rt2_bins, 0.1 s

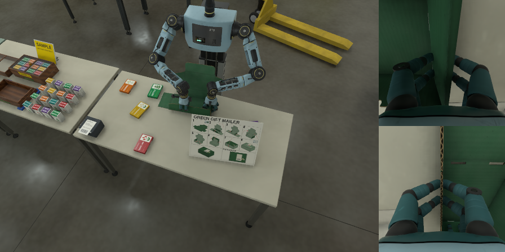R 433 -75 850, 0 1 -100, -100 -6 0, 0, tips 19 -7 127, 19 6 127, -19 5 126, -19 -8 127. L 380 102 833, 1 -2 -100, -3 100 -2, 21, tips 18 17 127, 19 -21 129, -19 -21 129, -19 16 127. Base. Camera 1423 316 2190, -52 -20 -83, -29 96 -4

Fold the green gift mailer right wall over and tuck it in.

0 128 128 128 128 128 128 255 128 128 128 128 128 128 128 128 128 128 128 128 128 128 128 126 128 127 241 128 128 128 128 128 128 128 128 128 128 128 128 128 128 128
